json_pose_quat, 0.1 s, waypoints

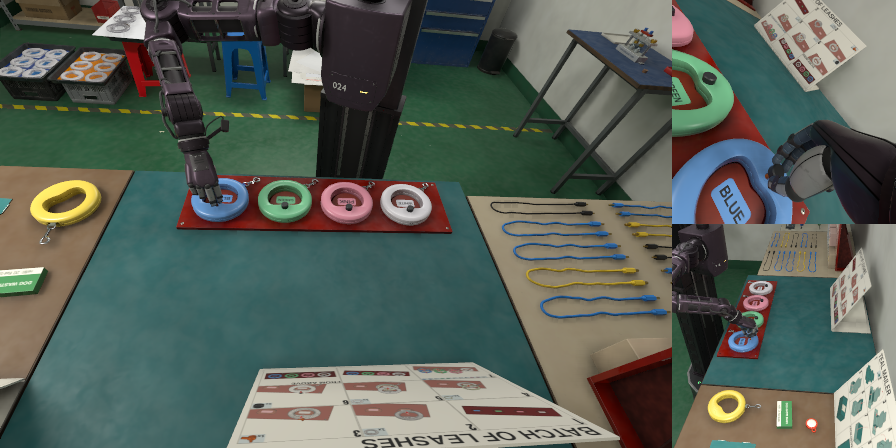R 416 -243 66, 0 0 -100, 77 64 0, 12, tips 12 27 105, 21 51 105, 5 51 106, -8 34 50, -18 34 45. Base. Camera 864 138 648, -63 -11 -77, -28 95 10
{"arm": {"position": [0.416, -0.243, 0.066], "rotation": [0.000, -0.423, -0.906, 0.001], "gripper": 0.012, "thumb": [0.012, 0.027, 0.105], "index": [0.021, 0.051, 0.105], "middle": [0.005, 0.051, 0.106], "ring": [-0.008, 0.034, 0.050], "little": [-0.018, 0.034, 0.045]}, "base": [0.000, 0.000, 0.000]}

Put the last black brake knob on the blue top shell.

{"arm": {"rotation": [0.002, -0.423, -0.906, -0.001], "gripper": 0.000, "thumb": [0.014, 0.034, 0.103], "index": [0.019, 0.047, 0.105], "middle": [0.005, 0.048, 0.105], "ring": [-0.008, 0.035, 0.050]}}
